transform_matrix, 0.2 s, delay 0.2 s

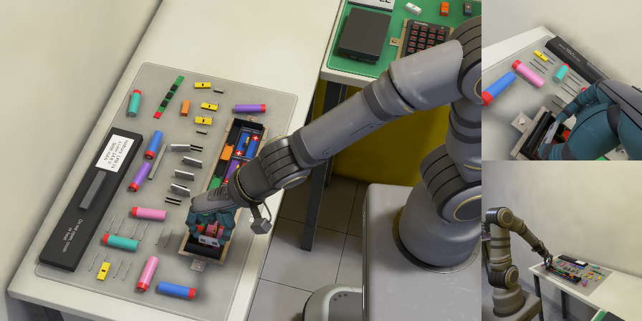R 442 71 47, 3 18 -98, 98 -18 -1, 19, tips 12 17 104, 12 60 105, 5 37 53. Base. Camera 339 671 1049, 5 -60 -80, -99 -11 1
matrix: 0.181 0.983 0.029 0.442 0.966 -0.183 0.185 0.071 0.187 -0.005 -0.982 0.047; gripper: 0.019; thumb: 0.012 0.017 0.104; index: 0.012 0.060 0.105; middle: 0.005 0.037 0.053
base: 0.000 0.000 0.000

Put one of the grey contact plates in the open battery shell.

matrix: 0.181 0.983 0.029 0.443 0.966 -0.183 0.185 0.071 0.187 -0.005 -0.982 0.042; gripper: 0.004; thumb: 0.013 0.033 0.100; index: 0.014 0.044 0.101; middle: 0.005 0.037 0.054
